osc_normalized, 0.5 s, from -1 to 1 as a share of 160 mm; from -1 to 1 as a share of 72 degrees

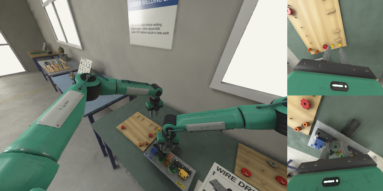R 495 -11 104, 0 0 -100, 24 -97 0, 36. L 695 97 152, -1 -1 -100, 60 -80 0, 29. Base. Camera 143 24 688, 81 22 -55, 26 -96 0

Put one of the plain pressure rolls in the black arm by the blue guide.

[-0.004, 0.004, -0.073, 0.000, 0.000, 0.000, 0.49, 0.000, 0.000, 0.000, 0.000, 0.000, 0.000, 0.48, 0.000, 0.000, 0.000]
